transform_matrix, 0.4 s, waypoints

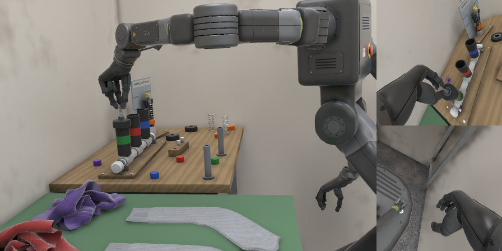R 59 -280 477, 0 0 -100, 100 0 0, 40, tips 15 20 124, 21 74 126, 4 75 125, -12 75 122, -28 77 109. L 522 406 1004, 1 1 -100, -96 27 0, 6, tips 15 -37 124, 23 -56 126, 6 -58 125, -10 -42 56, -22 -42 51. Base. Camera -281 1353 1180, 51 -84 -20, -86 -51 -6
right matrix: 0.000 1.000 0.003 0.059 1.000 0.000 0.001 -0.280 0.001 0.003 -1.000 0.477; gripper: 0.040; thumb: 0.015 0.020 0.124; index: 0.021 0.074 0.126; middle: 0.004 0.075 0.125; ring: -0.012 0.075 0.122; little: -0.028 0.077 0.109
left matrix: -0.268 -0.963 0.005 0.522 -0.963 0.269 0.006 0.406 -0.008 -0.004 -1.000 1.004; gripper: 0.006; thumb: 0.015 -0.037 0.124; index: 0.023 -0.056 0.126; middle: 0.006 -0.058 0.125; ring: -0.010 -0.042 0.056; little: -0.022 -0.042 0.051
base: 0.000 0.000 0.000

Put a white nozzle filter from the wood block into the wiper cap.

right matrix: 0.000 1.000 0.003 0.059 1.000 0.000 0.002 -0.280 0.002 0.003 -1.000 0.477; index: 0.021 0.075 0.126
left matrix: -0.268 -0.963 0.005 0.522 -0.963 0.268 0.006 0.405 -0.007 -0.004 -1.000 0.983; gripper: 0.000; thumb: 0.016 -0.048 0.120; index: 0.022 -0.049 0.123; middle: 0.006 -0.052 0.122; ring: -0.010 -0.043 0.056; little: -0.021 -0.041 0.052
